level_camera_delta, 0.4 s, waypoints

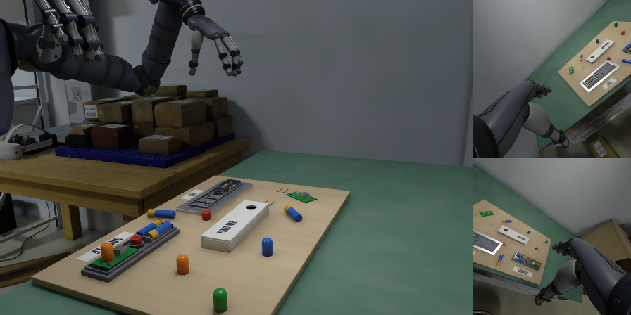R -238 -11 587, 0 100 0, 83 0 -56, 96, tips 15 -12 123, 21 106 124, 4 106 125, -13 107 122, -28 104 102. L -63 31 994, 0 100 0, -83 0 56, 96, tips 15 12 123, 21 -106 124, 4 -106 125, -13 -107 122, -28 -104 102. Camera 286, -1 24 97, 100 3 0

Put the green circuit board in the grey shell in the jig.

L500500500500500500490i496500500m500544485r500542494l502524507
